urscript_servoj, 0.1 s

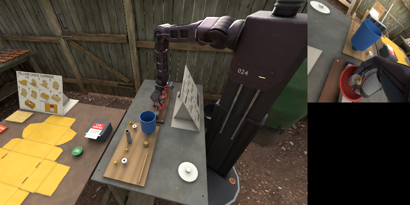R joints -24 85 -65 92 95 28 -14, 135 -451 97, -13 -1 -99, 99 8 -13, 18, tips 10 24 104, 21 55 105, 5 55 105, -8 36 47, -18 35 43. Torso joints 850. Base. Camera 685 55 758, -54 -54 -65, -69 72 -3
servoj([-0.4180, 1.4917, -1.1360, 1.6118, 1.6645, 0.4935, -0.2371])
rq_move(197)
set_thumb([0.010, 0.024, 0.104])
set_index([0.021, 0.055, 0.105])
set_middle([0.005, 0.055, 0.105])
set_ring([-0.008, 0.036, 0.047])
set_little([-0.018, 0.035, 0.043])
set_torso([0.850])
set_base([0.000, 0.000, 0.0000])

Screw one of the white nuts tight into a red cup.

servoj([-0.4309, 1.4898, -1.1300, 1.6626, 1.9248, 0.5288, -0.3287])
rq_move(245)
set_thumb([0.021, 0.054, 0.091])
set_index([0.017, 0.040, 0.100])
set_middle([0.005, 0.041, 0.099])
set_base([0.000, 0.000, -0.0001])
